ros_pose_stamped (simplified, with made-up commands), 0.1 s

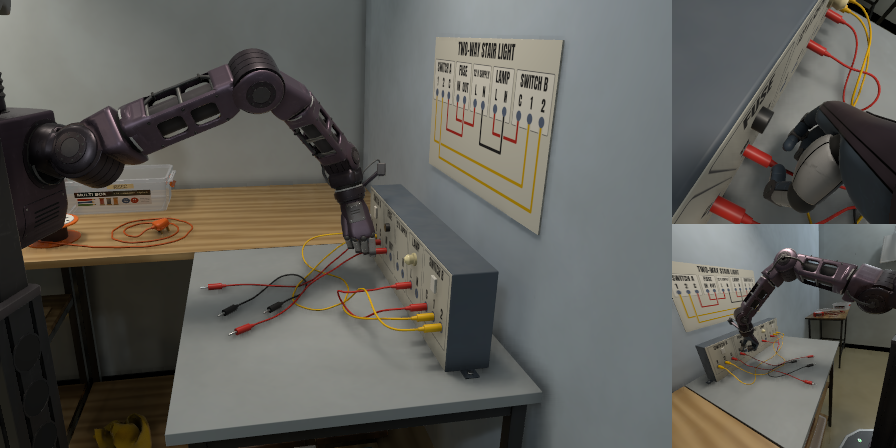R 324 -624 874, 46 -14 -88, -87 -29 -41, 9, tips 15 24 90, 15 55 91, 6 36 62, -8 34 55, -18 33 50. Base. Camera -782 -731 1309, 93 15 -32, 16 -99 0
pose: {position: {x: 0.3243, y: -0.6236, z: 0.8739}, orientation: {x: -0.768, y: 0.591, z: -0.233, w: 0.086}}
gripper: {position: 0.0089}
thumb: {thumb_x: 0.0146, thumb_y: 0.0240, thumb_z: 0.0903}
index: {index_x: 0.0145, index_y: 0.0548, index_z: 0.0914}
middle: {middle_x: 0.0056, middle_y: 0.0363, middle_z: 0.0620}
ring: {ring_x: -0.0084, ring_y: 0.0336, ring_z: 0.0553}
little: {little_x: -0.0179, little_y: 0.0326, little_z: 0.0495}
base: {forward: 0.0000, left: 0.0000, turn_left: 0.000}

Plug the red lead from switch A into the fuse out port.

pose: {position: {x: 0.3123, y: -0.6028, z: 0.8848}, orientation: {x: -0.738, y: 0.630, z: -0.233, w: 0.066}}
gripper: {position: 0.0117}
thumb: {thumb_x: 0.0146, thumb_y: 0.0220, thumb_z: 0.0903}
index: {index_x: 0.0145, index_y: 0.0568, index_z: 0.0914}
middle: {middle_x: 0.0056, middle_y: 0.0363, middle_z: 0.0622}
ring: {ring_x: -0.0084, ring_y: 0.0339, ring_z: 0.0554}
little: {little_x: -0.0177, little_y: 0.0327, little_z: 0.0496}
base: {forward: 0.0001, left: -0.0001, turn_left: 0.000}
